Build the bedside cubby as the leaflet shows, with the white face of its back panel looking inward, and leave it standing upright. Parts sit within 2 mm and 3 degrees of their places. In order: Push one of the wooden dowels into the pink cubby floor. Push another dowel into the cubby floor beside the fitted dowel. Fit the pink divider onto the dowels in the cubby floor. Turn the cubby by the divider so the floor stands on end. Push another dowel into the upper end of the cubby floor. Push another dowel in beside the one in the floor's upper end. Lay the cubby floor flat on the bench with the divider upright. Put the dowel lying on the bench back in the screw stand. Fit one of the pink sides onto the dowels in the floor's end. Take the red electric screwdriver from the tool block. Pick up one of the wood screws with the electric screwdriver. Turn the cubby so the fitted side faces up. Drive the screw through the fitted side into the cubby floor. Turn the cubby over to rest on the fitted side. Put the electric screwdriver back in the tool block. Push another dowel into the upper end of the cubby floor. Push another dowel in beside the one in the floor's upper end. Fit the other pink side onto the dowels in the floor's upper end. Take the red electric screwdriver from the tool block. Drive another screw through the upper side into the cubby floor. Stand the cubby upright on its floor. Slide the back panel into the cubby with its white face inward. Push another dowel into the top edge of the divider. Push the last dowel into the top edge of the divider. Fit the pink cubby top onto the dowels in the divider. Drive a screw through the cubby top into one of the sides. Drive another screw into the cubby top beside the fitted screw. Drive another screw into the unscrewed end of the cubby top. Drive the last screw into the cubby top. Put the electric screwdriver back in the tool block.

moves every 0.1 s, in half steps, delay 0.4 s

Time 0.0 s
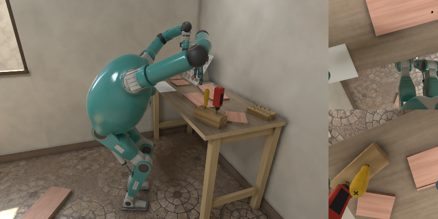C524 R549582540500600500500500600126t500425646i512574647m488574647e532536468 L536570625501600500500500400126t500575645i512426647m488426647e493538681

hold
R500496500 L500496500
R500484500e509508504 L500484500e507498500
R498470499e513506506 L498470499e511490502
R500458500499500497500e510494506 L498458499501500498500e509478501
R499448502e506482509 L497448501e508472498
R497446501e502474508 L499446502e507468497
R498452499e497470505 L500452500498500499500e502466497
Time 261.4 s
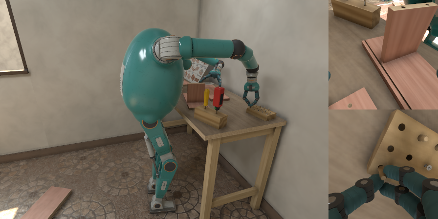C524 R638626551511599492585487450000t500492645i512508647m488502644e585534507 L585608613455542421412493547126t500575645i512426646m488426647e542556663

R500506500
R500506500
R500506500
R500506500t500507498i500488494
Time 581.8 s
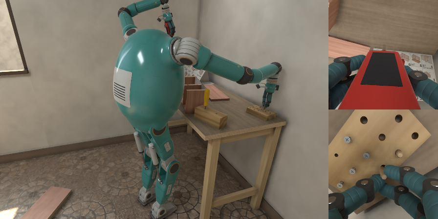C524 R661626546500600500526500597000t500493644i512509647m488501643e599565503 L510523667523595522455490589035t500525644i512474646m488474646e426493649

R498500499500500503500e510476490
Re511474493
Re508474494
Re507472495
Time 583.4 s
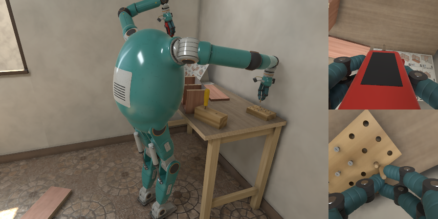C524 R653616560496600506503494600000t500493645i512508646m488501644e605547502 L510523667523595522455490589035t500525644i512474646m488474646e427494650

R395462528502466504500e503484484
R391462522502468504500
R391464517500468503500
R392464515500468503500 Lt500457476i500539481m500539481
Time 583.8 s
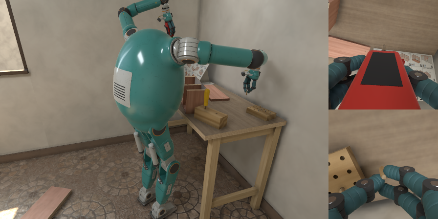C524 R632608571493599510472489595000t500493645i512508646m488501644e606544497 L510523667523595522455490589035t500525644i512474646m488474646e427494649

R391466514499470504500
R390466511497470503500
R389468510499470502500
R387474509499472502500e498488532
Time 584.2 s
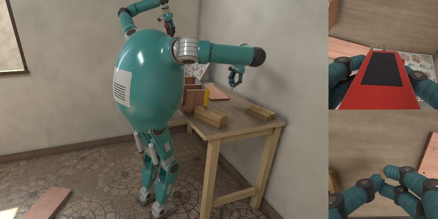C524 R608600576489599508450487586000t500493645i512508646m488501644e607541496 L510523667523595522455490589035t500526644i512474646m488474646e427494650

R388476507499472502500e494488539
R387478506500470503500e491494546
R386484507500470503500
R387492506499472502500
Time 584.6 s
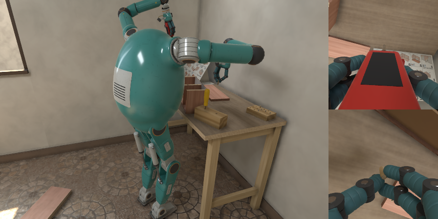C524 R580592578486599504431487571000t500493645i512508646m488501644e606539502 L510523667523595522455490589035t500526644i512474646m488474646e427494650

R395494505500472500500
R408498502500476500500
R423502502500480500500
R442502502500484500500
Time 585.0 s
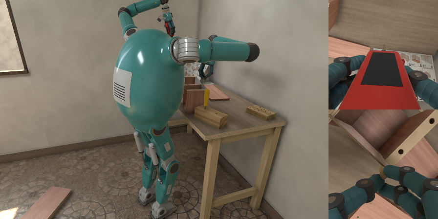C524 R558589579485599501418487556000t500493645i512508646m488501644e604538513 L510523667523595522455490589035t500526644i512474646m488474646e427494649

R462500502500490500500
R483500502
hold
R501502498500500503500
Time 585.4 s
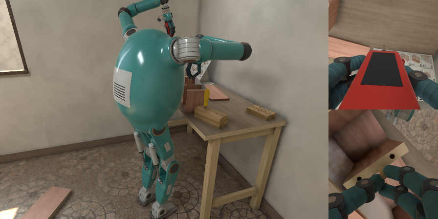C524 R540589580486599499410487541000t500493645i512508646m488501644e599539525 L510523667523595522455490589035t500526644i512474646m488474646e427494649

hold
R500500500500500500500
hold
hold
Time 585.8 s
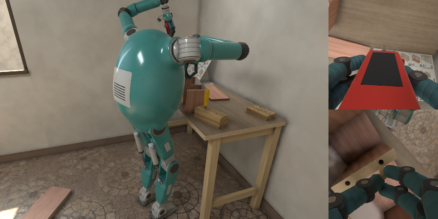C524 R539589580485599499410487541000t500493645i512508646m488501644e598539526 L510523667523595522455490589035t500526644i512474646m488474646e426494649

hold
R500510497504500498500
R497520495508500496500
R497522495
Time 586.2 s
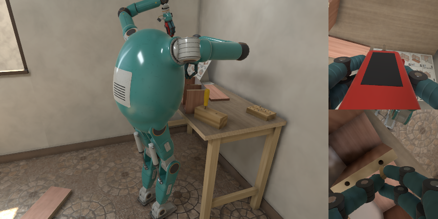C524 R539589580485599499410487541000t500493645i512508646m488501644e598539526 L510523667523595522455490589035t500526644i512474646m488474646e426494649

R497516497504500498500
hold
hold
R500500500
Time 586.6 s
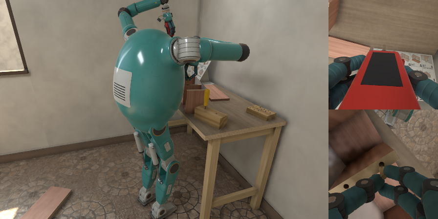C524 R538593579487599503409487540000t500493645i512508646m488501644e599541525 L510523667523595522455490589035t500526644i512474646m488474646e426494649

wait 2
R500502500
hold
R500504500
hold
R498504499
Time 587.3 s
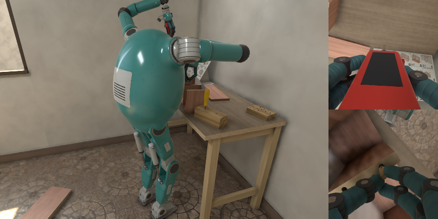C524 R538593579487599503409487540000t500493645i512508646m488501644e599542525 L510523667523595522455490589035t500526644i512474646m488474646e426494649

hold
R500502500
R502502501
R500504500
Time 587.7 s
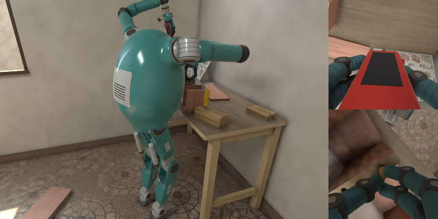C524 R538594579487599504409487540000t500493645i512508646m488501644e599542525 L510523667523595522455490589035t500526644i512474646m488474646e426494649

hold
R500502500
R502502501
R500504500
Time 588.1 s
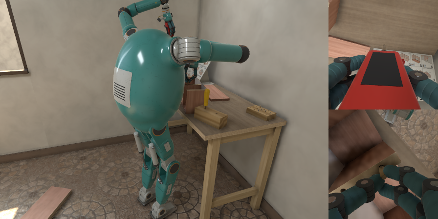C524 R538595579487599503409487540000t500493645i512508646m488501644e599543525 L510523667523595522455490589035t500526644i512474646m488474646e426494649

R500504500
R500506500
hold
R502506501
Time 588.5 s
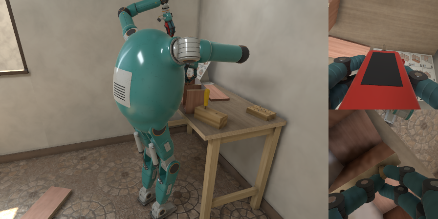C524 R538595579487599503409487540000t500493645i512508646m488501644e599543525 L510523667523595522455490589035t500526644i512474646m488474646e426494649

hold
R500500500
hold
hold
hold
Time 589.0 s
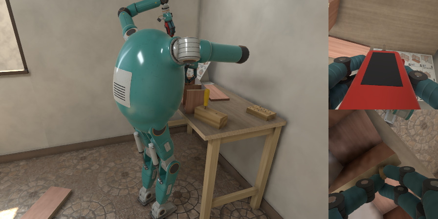C524 R538595579487599503409487540000t500493645i512508646m488501644e599543525 L510523667523595522455490589035t500526644i512474646m488474646e426494649

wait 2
Rt500508496i500486493m500496498
Rt500503499i500494498m500498500
Rt500499500i500501500m500501500
Rt500498500i500502500m500502500
Rt500497500i500503500m500503500
Rt500496500i500503500m500504500
Rt500494500i500505500m500509501
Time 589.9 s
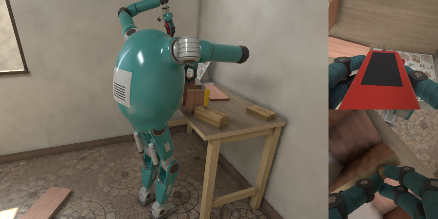C524 R538595579487599503409487540000t500492645i512509647m488501644e599543525 L510523667523595522455490589035t500526644i512474646m488474646e426494649

Ri500503500m500509502
Rm500508502
Rm500505502
Rm500503501
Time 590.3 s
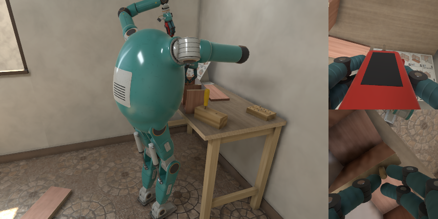C524 R538595579487599503409487540005t500487645i512513647m488506644e599543525 L510523667523595522455490589035t500526644i512474646m488474646e426494649

hold
hold
R498482499498500499500m500501500
R496468499498500496500
R487476500498500490500
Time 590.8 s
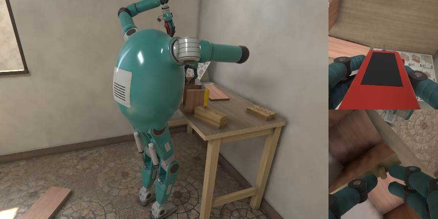C524 R538595579487599503409487540013t500484645i512515647m488514646e599543525 L510523667523595522455490589035t500526644i512474646m488474646e426494649

R482494500496500486500
R484500500496500489500
R490500502498500493500
R497500500
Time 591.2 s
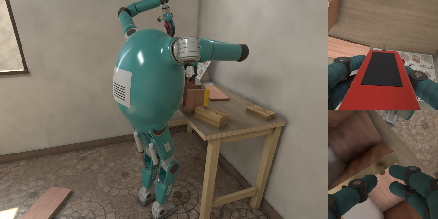C524 R537591579491600502409490540013t500484645i512515647m488515646e598539528 L510523667523595522455490589035t500526644i512474646m488474646e426494649

R498500499
hold
R500500500501500498500
R500500500
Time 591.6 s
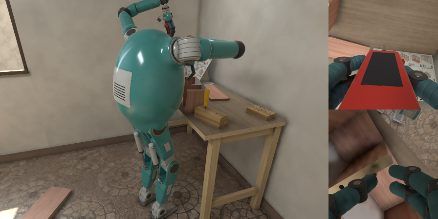C524 R534591579497600500408497540013t500484645i512515647m488515646e595538533 L510523667523595522455490589035t500526644i512474646m488474646e427494649

R500500500500500500500
hold
R500504500
R498508499
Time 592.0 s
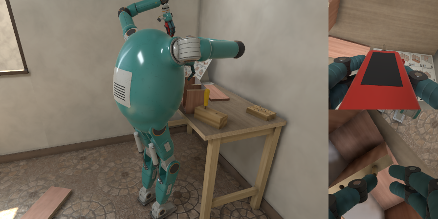C524 R534591579497600501408497540013t500484645i512515647m488515646e595538533 L510523667523595522455490589035t500526644i512474646m488474646e426494649

hold
hold
Rt500499501
hold
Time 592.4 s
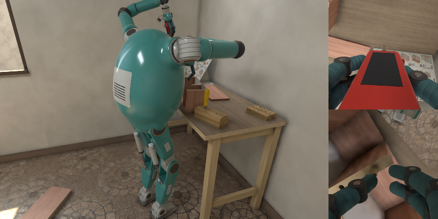C524 R534592579497600501408497540013t500484645i512515647m488515646e595538533 L510523667523595522455490589035t500526644i512474646m488474646e426494649

R500502500
R500510500
R500518500
R500522500
R498526499
hold
Rt500498502
